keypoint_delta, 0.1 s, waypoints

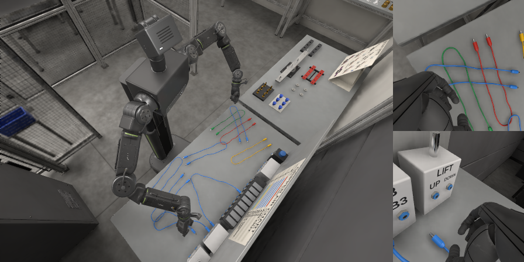R -11 1092 -19, 38 93 -3, -48 17 -86, 9, tips 15 24 90, 14 55 91, 5 36 62, -8 34 56, -18 33 50. L 288 1023 764, -36 36 -86, -43 -88 -19, 10, tips 15 -23 90, 14 -56 92, 5 -37 62, -8 -34 55, -18 -33 50. Base. Camera 1160, 2 89 46, 100 -2 0

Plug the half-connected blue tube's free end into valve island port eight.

R488535505490505484494496471t500500500i500500500r500500499l500501500 L500500500499496499503504501t500501501i499500500m500500500r500500499l500500499 B500500500
